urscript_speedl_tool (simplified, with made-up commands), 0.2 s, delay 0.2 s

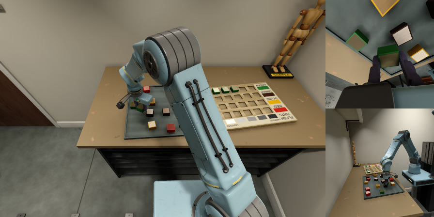R -122 587 498, 0 100 1, 90 1 -44, 35. Base. Camera 662, 0 78 63, 100 0 0

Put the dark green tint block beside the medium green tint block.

speedl(in_tool([0.148, 0.184, -0.007, -0.03, 0.01, -0.23]), a=5)
rq_move(166)
set_base([0.000, 0.000, 0.00])
